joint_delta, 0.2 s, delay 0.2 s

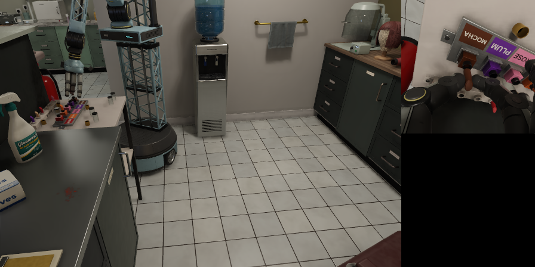R joints -26 45 -13 115 -21 8 -15, 706 112 952, 29 -13 -95, 60 80 7, 5, tips 0 -15 175, 30 94 176, 0 13 177, -30 95 176. Torso joints 660. Base. Camera 1719 1396 1486, -78 -37 -50, -41 91 -2

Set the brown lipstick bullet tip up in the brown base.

R522504515507501467496495t500527486i500501500m500458474r500499500
